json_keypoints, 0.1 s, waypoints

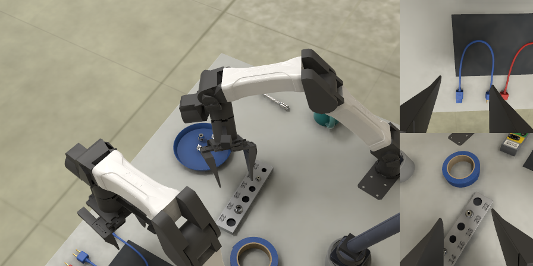R 304 34 119, -52 41 -75, 61 79 1, 75. L 398 298 119, -2 3 -100, 8 100 3, 75. Camera -162 613 1282, 43 -43 -80, -76 -65 -6
{"right": {"points": [367.3, -15.2, 208.2, 275.5, -3.4, 118.2, 333.4, 71.9, 119.1]}, "left": {"points": [400.6, 294.5, 239.2, 402.2, 345.1, 120.5, 394.6, 250.4, 118.0]}}

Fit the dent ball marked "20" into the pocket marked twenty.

{"done": true}
